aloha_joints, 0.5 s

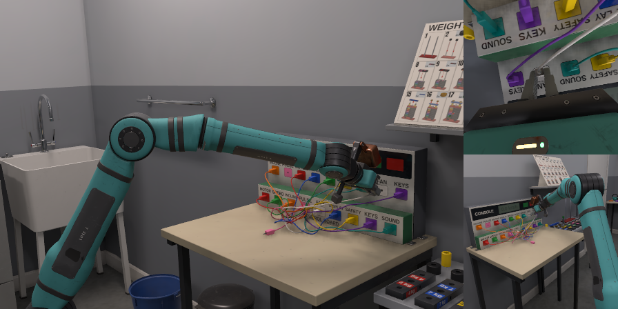R joints 21 24 80 55 39 -71, 1017 -242 143, 80 25 -55, -30 95 0, 15. Camera 67 -1405 531, 38 91 -18, 92 -39 -4
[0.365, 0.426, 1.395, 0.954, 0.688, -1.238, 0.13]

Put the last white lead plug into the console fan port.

[0.353, 0.442, 1.358, 0.874, 0.697, -1.152, 0.00]
